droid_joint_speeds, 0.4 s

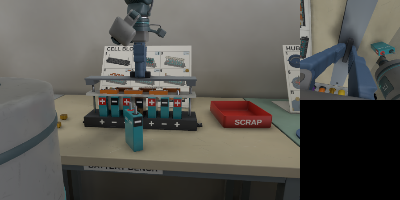R joints 39 34 108 0 38 -116, 437 -332 980, 0 0 -100, -97 23 0, 13. Torso joints 264. Base. Camera -311 -275 1079, 96 -11 -25, -12 -99 -1

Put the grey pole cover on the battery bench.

[0.25, -0.17, -0.09, 0.00, 0.26, -0.25, 1.00, 0.000, 0.000, 0.000, 0.000]
